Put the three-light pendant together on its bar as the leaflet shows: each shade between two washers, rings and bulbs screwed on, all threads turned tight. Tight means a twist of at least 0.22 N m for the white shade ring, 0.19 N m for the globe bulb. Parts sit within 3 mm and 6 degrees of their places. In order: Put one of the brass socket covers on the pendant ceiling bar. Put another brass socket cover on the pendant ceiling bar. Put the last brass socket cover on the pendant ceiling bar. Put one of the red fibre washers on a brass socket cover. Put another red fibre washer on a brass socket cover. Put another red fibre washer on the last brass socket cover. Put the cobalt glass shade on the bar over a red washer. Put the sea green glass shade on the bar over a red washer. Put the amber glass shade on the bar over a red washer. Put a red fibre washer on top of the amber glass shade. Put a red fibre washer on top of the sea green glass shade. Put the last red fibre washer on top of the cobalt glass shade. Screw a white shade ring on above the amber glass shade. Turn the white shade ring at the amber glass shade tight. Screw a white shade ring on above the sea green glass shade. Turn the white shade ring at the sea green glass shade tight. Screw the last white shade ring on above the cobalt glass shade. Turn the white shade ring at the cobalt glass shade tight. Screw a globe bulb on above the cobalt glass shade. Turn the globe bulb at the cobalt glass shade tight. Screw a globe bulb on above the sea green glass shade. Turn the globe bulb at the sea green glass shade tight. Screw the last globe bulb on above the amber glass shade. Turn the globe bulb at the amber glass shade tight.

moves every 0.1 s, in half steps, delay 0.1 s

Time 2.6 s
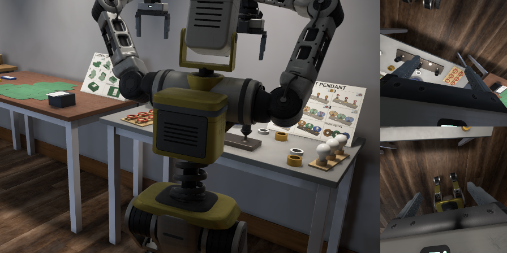C518 R549540572500600500593500462110e595499519 L465531627500600500407500538110e433505569

hold
hold
hold
L489520492
L476542484
L463562474
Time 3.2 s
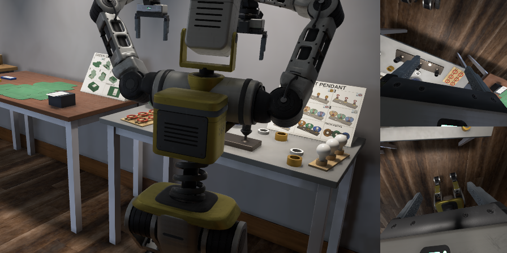C518 R549540573500600500593500462110e595499519 L465532626500600500407500538110e432506569

L456576469
L454582467
L454582467
L453582466
L452584468e439572477
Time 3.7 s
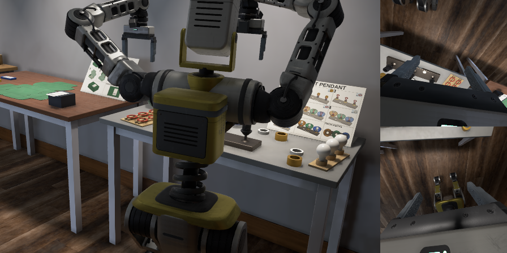C518 R549540573500600500593500462110e595499519 L452555617500600500407500538110e412518562

L453584466e448562468
L454580467e456552459
L458574469e463552462
L464570472e472536459
L462570472e484498445
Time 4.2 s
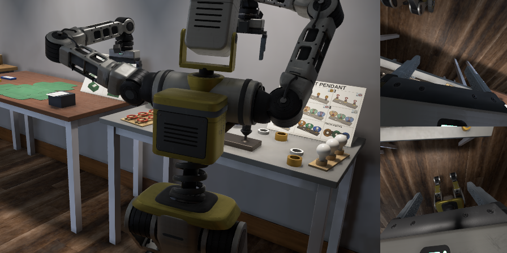C518 R549540572500600500593500462110e595499519 L440577609500600500407500538110e398536553

L456576469e492476436
L453580466
L453580466
L460568472
L473548480
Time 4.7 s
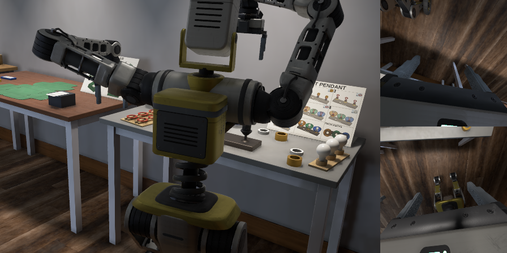C518 R549540573500600500593500462110e595499519 L428598601500600500407500538110e395533538

L484528487
hold
hold
L502500500
hold
L500500500 B501500502
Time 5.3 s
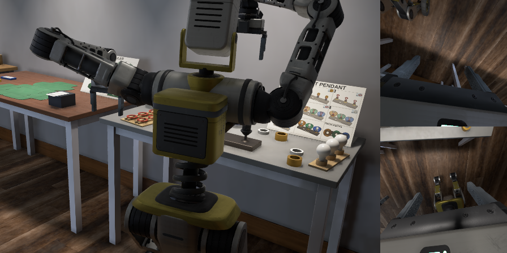C518 R549540573500600500593500462110e595499519 L425603599500600500407500538110e395532535

B505500508
B512500516
B518500525
L500502502 B524501533
B529501541
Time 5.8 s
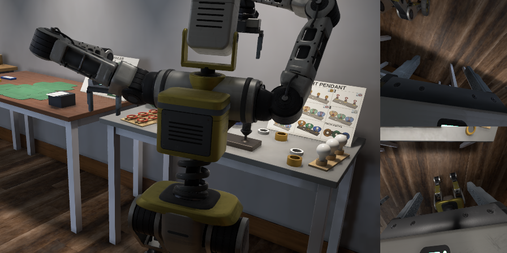C518 R547540580500600500595500468110e596499527 L422603599500600500405500532110e395532534

R498500502 L498500500 B534502549
B539502556
B543502561
B547503566
B550503572
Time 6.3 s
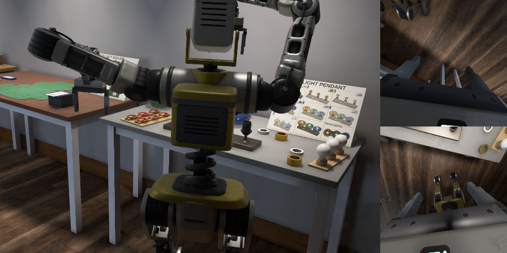C518 R536540602500600500599500485110e594499561 L410603598500600500401500515110e396532529

L498502500 B553504576
B555504579
B557504581
B558504582
R498500500 B558505582
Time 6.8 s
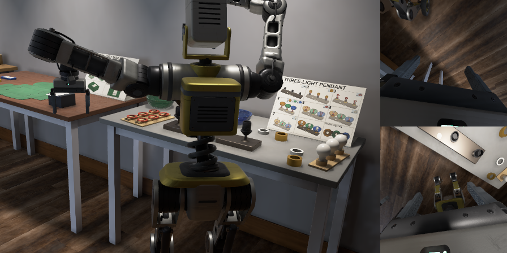C518 R509540636500600500599500517110e579499610 L390603593500600500401500483110e398532523

B557505582
B556504580
B554504578
B552504575
B549503570
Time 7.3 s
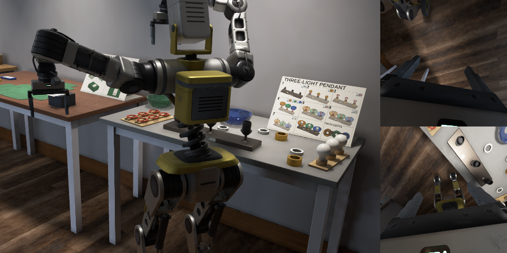C518 R474540659500600500589500546110e548499655 L374603582500600500411500454110e403532518

B546502565
R502500500 B542502560
B537502554
L500500500 B532502546
B527501538
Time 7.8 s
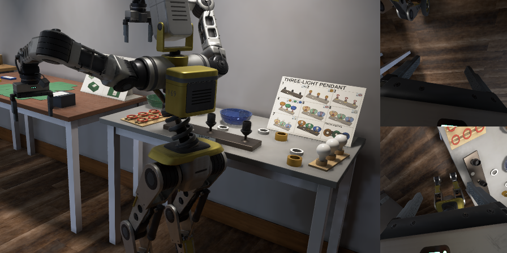C518 R446540668500600500577500563110e516499683 L365603572500600500423500437110e407532515

B522500531
R502500500 B516500523
B510500514
L500500502
B500500493
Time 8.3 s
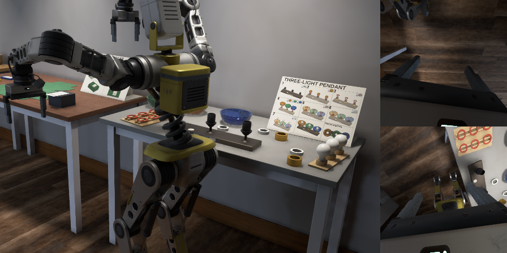C518 R432540671500600500570500571110e499499693 L361603566500600500430500429110e409532514

B499500478
R502500502 B500500463
B501500451
R502500502 L500500502 B501500441
L500500502 B500500433
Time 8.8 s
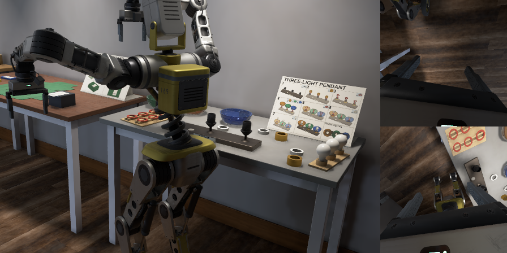C518 R441540677500600500578500562110e508499692 L357603582500600500422500438110e400532523

B500500429
B500500429
B500500432
B500500438
B500500448
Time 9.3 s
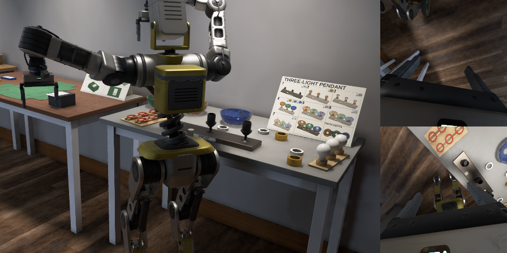C518 R461540687500600500592500540110e530499684 L355603617500600500408500460110e381532548

B500500461
B500500475
L500500498
R498500500
L498500498
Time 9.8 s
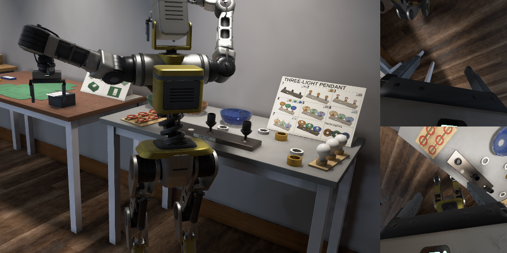C518 R469540690500600500595500530110e539499678 L357603631500600500405500470110e374532563

hold
R500500500
hold
hold
R524514502500506500470
R550532504500512500500
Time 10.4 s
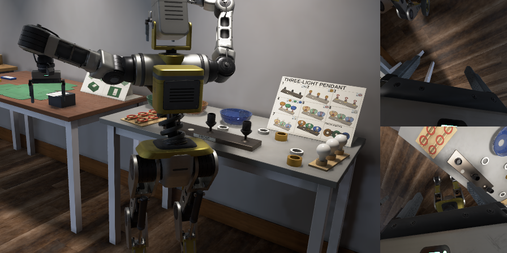C518 R469540689500600500595500530110e539499678 L357603630500600500405500470110e375532562

R574544505500516500500
R588552505500520500500e589518497
R594556506500522500500e594522492
R594556506500522500500e592530492
R592556506500520500500e591548500
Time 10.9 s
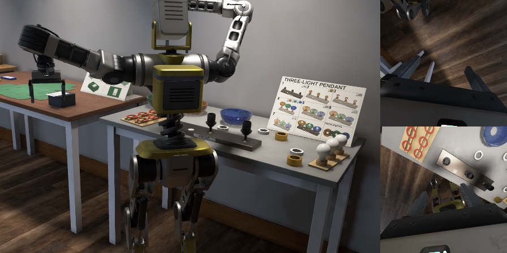C518 R491554691500600500599500513080e560504678 L357603630500600500405500470110e375532562

R592558504500520500500e590562504
R594558506498522498500e588564495
R594556506498522498500e585568485
R592556504500522500500e583586486
R594556504500522500500
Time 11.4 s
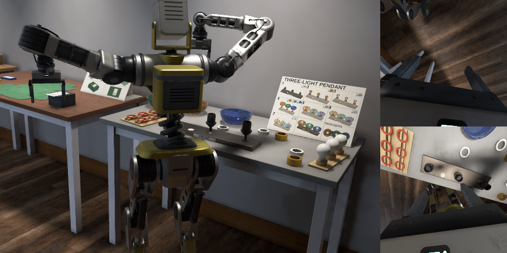C518 R516569692499600500600501493080e584520676 L357603630500600500405500470110e375532562

R594558504500522498500
R593558502500520498500
R593556498500520498500
R594556496500522498500
R594558494500522498500
